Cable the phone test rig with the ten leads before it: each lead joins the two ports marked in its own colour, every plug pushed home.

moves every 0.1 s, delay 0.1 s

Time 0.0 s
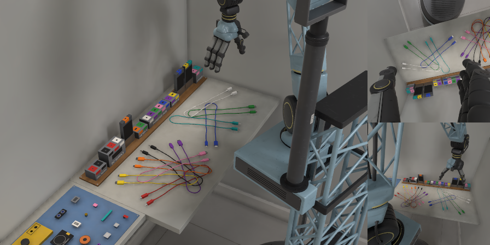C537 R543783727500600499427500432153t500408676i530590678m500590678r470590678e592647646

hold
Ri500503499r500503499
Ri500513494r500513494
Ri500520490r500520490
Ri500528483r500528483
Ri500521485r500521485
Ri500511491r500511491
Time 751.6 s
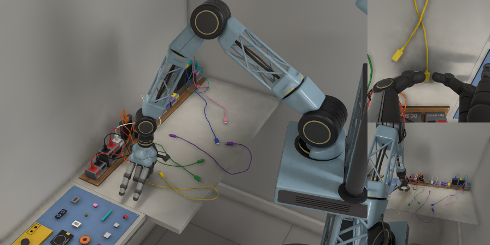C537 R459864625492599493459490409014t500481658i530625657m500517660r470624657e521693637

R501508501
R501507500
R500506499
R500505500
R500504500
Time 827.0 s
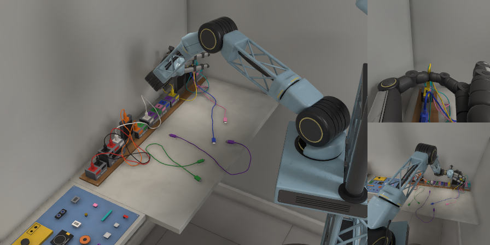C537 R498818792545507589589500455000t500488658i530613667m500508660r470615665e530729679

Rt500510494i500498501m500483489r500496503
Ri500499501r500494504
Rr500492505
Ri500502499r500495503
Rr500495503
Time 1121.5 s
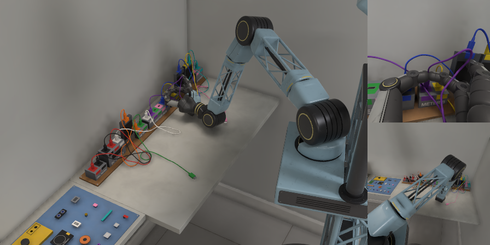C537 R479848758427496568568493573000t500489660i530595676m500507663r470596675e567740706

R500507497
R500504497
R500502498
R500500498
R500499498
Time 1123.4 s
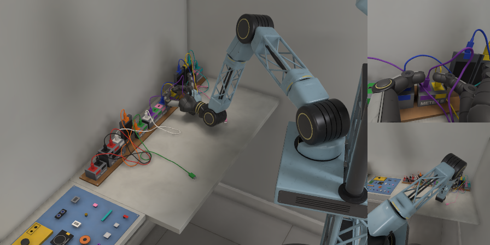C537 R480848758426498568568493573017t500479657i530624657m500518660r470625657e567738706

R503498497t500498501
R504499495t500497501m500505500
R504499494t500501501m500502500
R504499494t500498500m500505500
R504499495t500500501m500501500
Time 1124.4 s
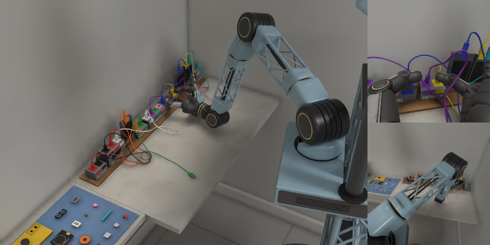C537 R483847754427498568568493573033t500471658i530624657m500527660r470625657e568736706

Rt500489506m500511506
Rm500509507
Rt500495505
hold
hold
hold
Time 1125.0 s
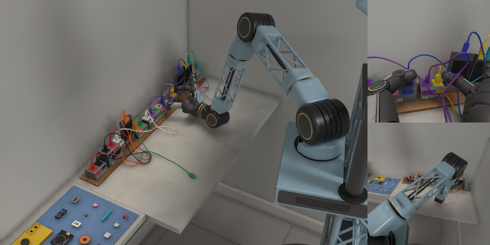C537 R483847754427498568568493573057t500460664i530624657m500540667r470625657e568736706

hold
Rt500499501
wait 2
Rt500497504m500503505
Rt500493509m500506510
Rt500491509m500509509
Rt500490506m500509505
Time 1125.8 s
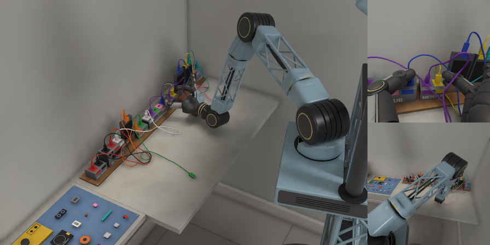C537 R483847754427498568568493573068t500454671i530624657m500545675r470625657e568736706

Rt500485504m500510502
Rt500480502m500511501
Rt500477500
Rt500476499m500505500
R494501497t500475499
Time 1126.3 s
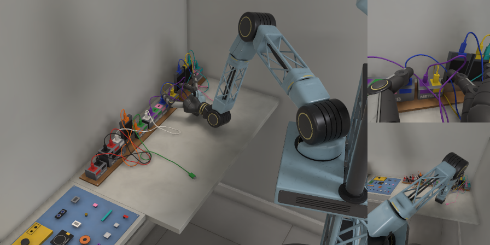C537 R485847755427498568568493573086t500450676i530624657m500558678r470625657e569736706

Rt500473498
Rt500472497
Rt500470497
R494501495t500469496
R496501493t500467496
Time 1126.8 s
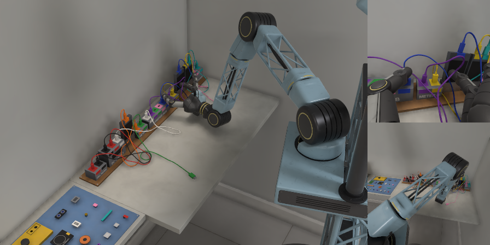C537 R485846755427498568568493573092t500446676i530624657m500560678r470625657e570736706

R499501490t500466495
R503501487t500466494
R508500484t500467494
R516498486t500505500
R521496484t500519503
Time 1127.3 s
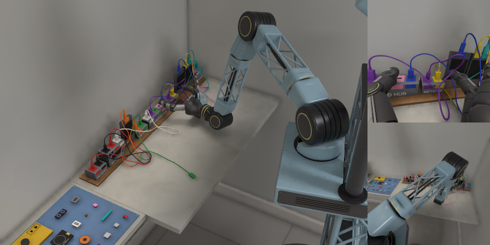C537 R489846749427498568568493573122t500416672i530624657m500560678r470625657e570735706

R521494481t500521504
R519491481t500513502
R516489484
R511489487
R507492490
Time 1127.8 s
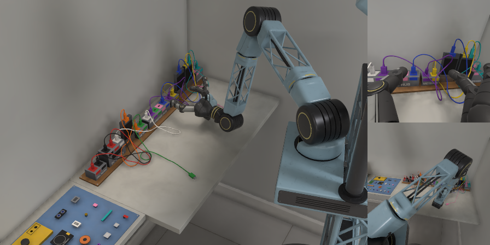C537 R498842741427498568568493573101t500436676i530624657m500560678r470625657e574729706

R503495494
R501497498
hold
hold
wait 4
R508492497497499498500t500501500m500496500
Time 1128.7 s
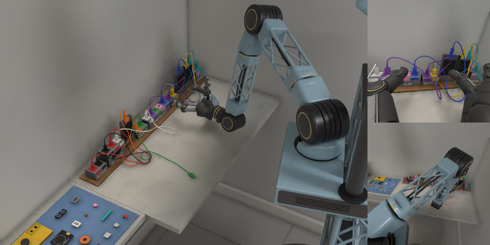C537 R499840739427498568568493573101t500437676i530624657m500560678r470625657e575728706

R517485494493498496500t500505500m500493500
R522485493487498492500t500508500m500490500e526451489
R522491493482498488500t500511500m500489500e528443482
R522494494479499486500t500509500m500489494e525439475
R523497494478500485500t500507500m500488489e518439469
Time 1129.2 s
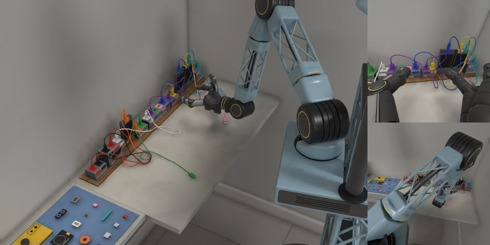C537 R509836736427525563566501576077t500446676i530624657m500547677r470625657e586704699

R521499495477502484500t500507498m500489485e511442464
R520500496476504484500t500509493m500490488e498445458
R519501496477507484500t500510488m500491493e485451455
R518501496478509484500t500511484m500490497e481460457
R517503496478511484500t500510488m500490499e486469464
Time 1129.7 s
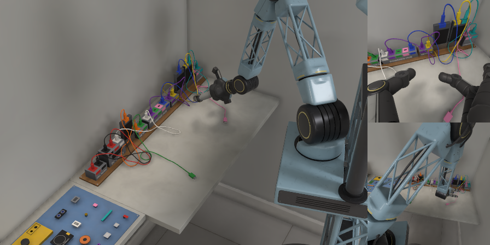C537 R520837733444566550574512566046t500460665i530624657m500530661r470625657e585679679

R518504497478513483500t500508493m500490500
R519505498478514483500t500506498m500495500
R518507497478516482500t500505500m500495500
R518509497478518482500t500505501m500496500
R517511496479521481500t500505501e457507488
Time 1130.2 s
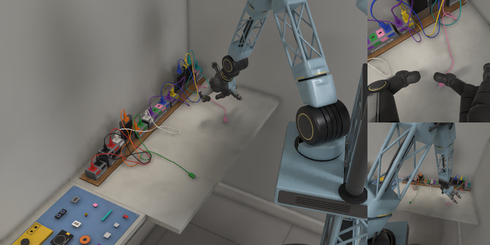C537 R532841731479593529592509539026t500471657i530624657m500519660r470625657e577672668

R519515497479522480500t500506501e454517495
R521520499481523480500t500505500
R520528498482522481500t500505500
R516529498487516485500t500505500
R509527499494508492500t500502499i500499501m500497498
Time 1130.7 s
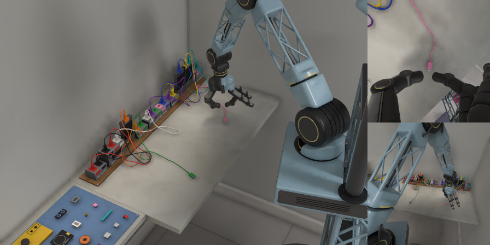C537 R543852729515599498599485502017t500478658i530624657m500518660r470625657e557685671

R504517500498503497500t500505497i500496504m500490495r500497503
R501508500t500500499i500501500m500499500r500500499
Rt500501501i500501499m500503502r500501499
Rt500500501r500502498
Ri500501499
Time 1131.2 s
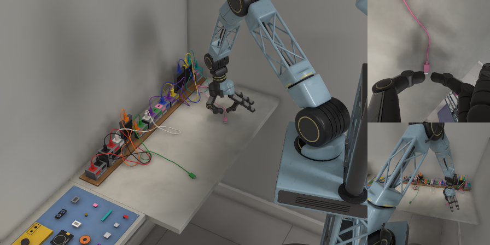C537 R544856729517598496598483500013t500480658i530622660m500516660r470625657e555689673

Ri500505496
Rm500501500
Ri500502498
hold
hold
R500503503500500498500
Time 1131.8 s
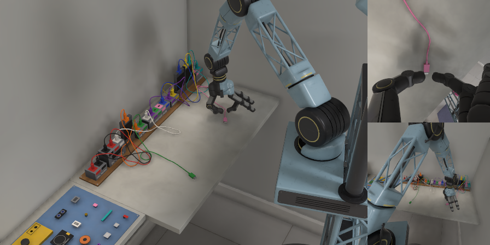C537 R544856729517598496598483500014t500480658i530625656m500517660r470625657e555689673

R500507506501499496500
R500510507500499495500
R500510507500500494500
R500510507500500495500
R500510506500500496500
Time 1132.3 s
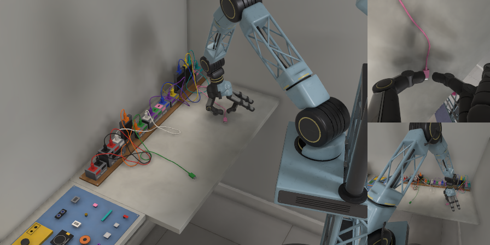C537 R544861732526597496597474501014t500480658i530625657m500517660r470625657e548696674

R500509504
R500508502e497507504
R500507500e499505503
R500506500e499504502
R500506499e499504502
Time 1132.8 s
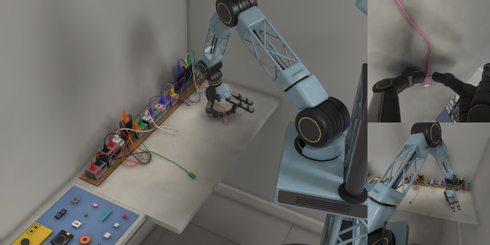C537 R544865733527596496596473501014t500480658i530625657m500517660r470625657e546701676

R500505499e499503502
R500504500e499503501
R500504500e499503501
Re498503501
R501503500500500499500t500499501
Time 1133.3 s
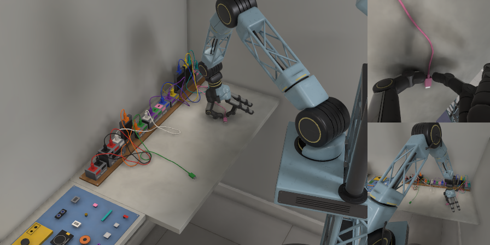C537 R544866733526596496596474501013t500481657i530625657m500517660r470625657e546701676

R501503500
Rt500498502
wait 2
Rt500498502
Rt500501501m500498500
Rt500505501m500495500
Rm500495500
Rt500505500m500495500
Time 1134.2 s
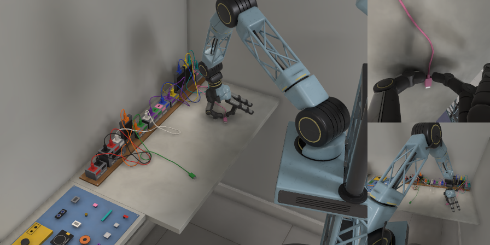C537 R544866733526596497597474501009t500483658i530625657m500515660r470625657e546701676

Rt500504500m500495500
Rt500504500m500495500
Rt500504500m500495500
Rt500504500m500497500
Rt500506495i500497503m500488492r500497503
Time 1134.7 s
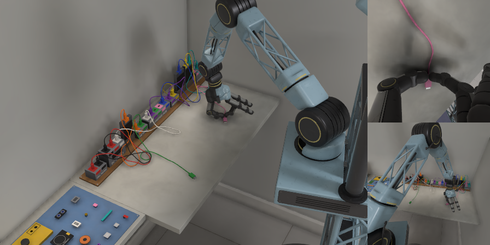C537 R544866733527596496596473501000t500488658i530625657m500510661r470625657e545701676

Rt500513490i500493506m500476482r500493506
Rt500519485i500493506m500467472r500493506
R501499499i500492506m500470476r500492506
R500495499t500516490i500492506m500473480r500492506
R500492500t500518489i500492506m500471478r500492506
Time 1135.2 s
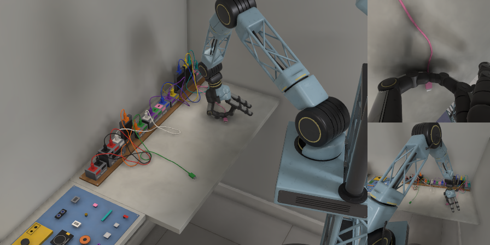C537 R544866733527596496596473501000t500490655i530616664m500506658r470616664e545701676

R500490500i500492505r500492505
R500487500i500492505m500471477r500492505
R500483500i500492505m500470477r500492505e506488495
R500480500i500492505r500492505e507486494
R501480500t500516489i500492505m500472479r500492504e506486493
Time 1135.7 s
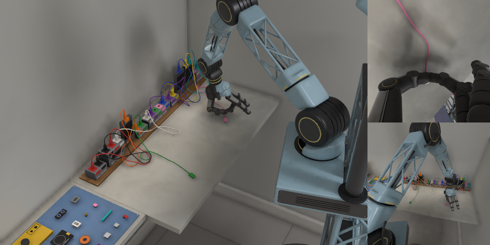C537 R544859733527596496596473501000t500491656i530604672m500506659r470604672e547696673

R500481500t500512491i500491504m500477483r500491504e505487493
R500484500t500509494i500491504m500482488r500491504e505489494
R500490500t500505496i500491504m500488491r500491504e503494496
Rt500501498i500491504m500494495r500491504e501498498
Rt500498500i500492503m500500499r500491503
